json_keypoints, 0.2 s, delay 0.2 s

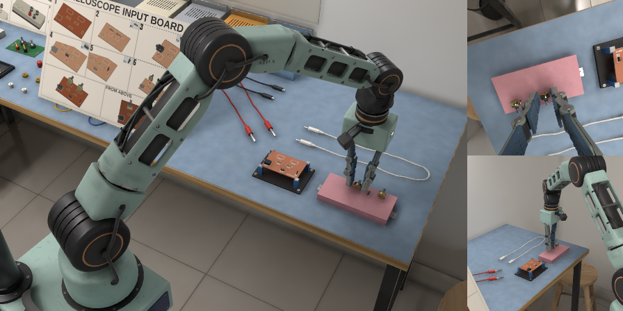R 556 -252 833, 0 -1 -100, -12 99 -1, 23. Base. Camera -314 -563 1752, 58 43 -69, 60 -80 -1
{"arm": {"points": [556.0, -251.3, 952.9, 558.6, -273.3, 833.0, 553.4, -230.7, 832.8]}, "base": [0.0, 0.0, 0.000]}

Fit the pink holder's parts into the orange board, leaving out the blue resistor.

{"arm": {"points": [556.0, -251.4, 948.5, 558.8, -273.5, 828.6, 553.6, -230.9, 828.3]}, "base": [-0.1, 0.0, 0.000]}
